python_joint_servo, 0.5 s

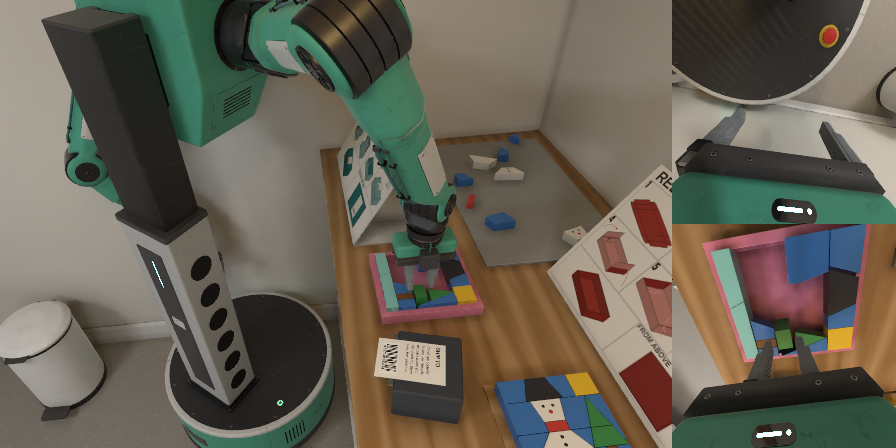R joints 62 132 -127 125 -112 32 -43, 28 -584 926, 0 0 -100, 66 -75 0, 33. L joints -27 15 -26 66 1 -36 69, 84 241 467, -1 0 -100, -64 77 0, 110. Torso joints 781. Base. Camera -564 -813 1593, 63 45 -63, 55 -83 -5
right.servo_j([1.084, 2.310, -2.216, 2.176, -1.955, 0.566, -0.755])
right.gripper.move(0.033)
left.servo_j([-0.468, 0.255, -0.458, 1.160, 0.016, -0.637, 1.207])
left.gripper.move(0.110)
torso.move(0.781)
base.move(0.000, 0.000, 0.000)

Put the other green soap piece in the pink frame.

right.servo_j([1.093, 2.302, -2.229, 2.168, -1.966, 0.562, -0.746])
